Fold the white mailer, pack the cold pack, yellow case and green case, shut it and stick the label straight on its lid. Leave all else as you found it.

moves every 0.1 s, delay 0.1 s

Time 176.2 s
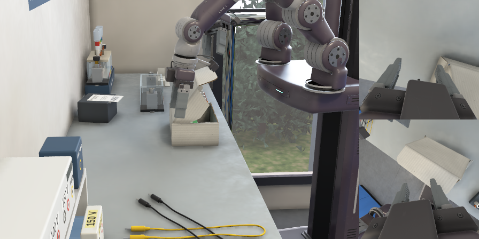C518 R528578654493586449431533565050e581493717 L500607593486599498484500599079e562512614

R502500501500501500500
R506504501500504499500
R510509501500506498500
R510514501500506499500
R508517501500504499500
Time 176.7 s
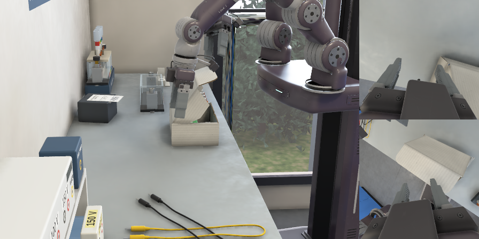C518 R530580654492586449435534568050e582493718 L500607593486599498484500599079e562512614

R508516501
R509514501
R514518501
R518523501
R518525501
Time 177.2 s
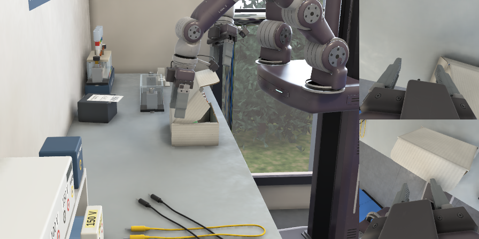C518 R535589654491586450437535570050e581494716 L500607593486599498484500599079e562512614

R516524501
R512521502e494505493
R508515502e495504494
R504508501e496502496
R502503501
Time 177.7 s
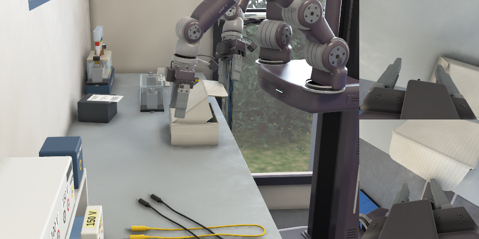C518 R541600655491586450437534570050e578497713 L500607593486599498484500599079e562512614

hold
hold
L496506519500501498500
L490513539500503496500
L485518554500504495500
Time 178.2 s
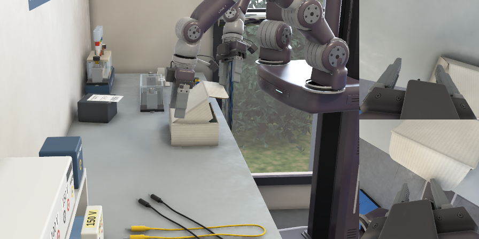C518 R542601655491586450437534570050e578497713 L499608595487599498485500599079e561513615

L484519560501505495500
L484521563501505494500
L485521563501505494500
L488523563501504496500
L493524562501503498500
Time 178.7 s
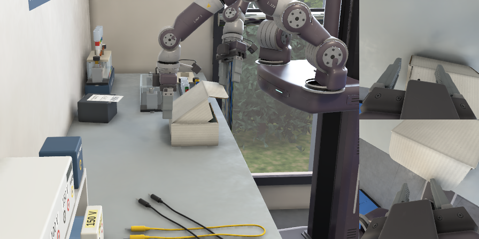C518 R542601655491586450437534570050e578497713 L491619625498600499493501600079e549523629

L498522555
R501501500 L502518544
R499508500 L504511526501500500500
R495516499e486507490 L506504510
R492519499
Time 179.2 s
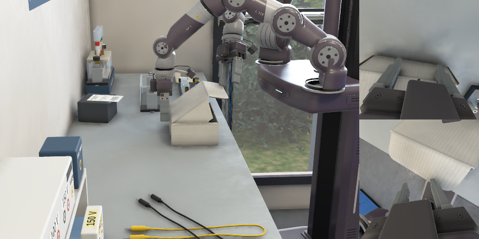C518 R542603655491586450437535570050e577498712 L489629649500600499495501600079e545531642

R490518499
R489515500
R487513500 L502499500
R485511500
R486509500
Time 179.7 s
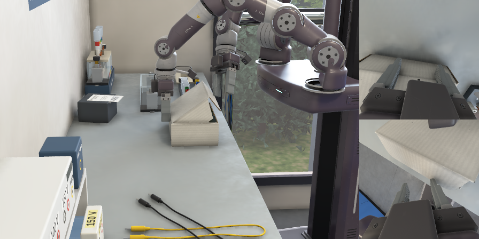C518 R536612654492586450437535570050e569503707 L490629650500600500495500600079e545530642

R491509500
R497511500
R503511501
R506510501
R508510501
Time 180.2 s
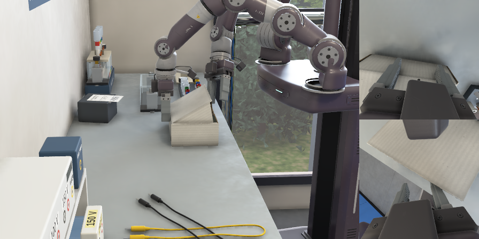C518 R532617654492586450437535570049e565508705 L490629650500600500495500600079e545530642

R508509500
R506506500500500500500
hold
hold
hold
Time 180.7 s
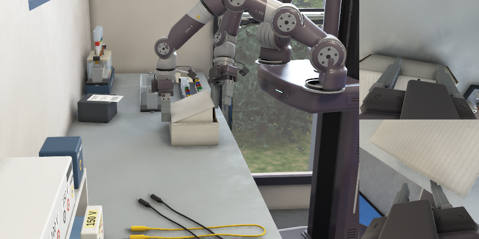C518 R535621655491586450437535570050e566511705 L490629650500600500495500600079e545530642

L500486496
R501499500 L501473492500499500500
L509469488500499504500
R502499500 L521476485500500507500
L534482484499500509500
